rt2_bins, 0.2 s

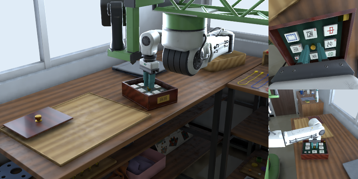R 697 -288 77, 0 0 -100, 96 -27 0, 28. Base. Camera -253 926 675, 60 -70 -38, -76 -65 -1

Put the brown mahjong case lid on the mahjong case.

0 134 147 146 128 128 113 157 128 128 128
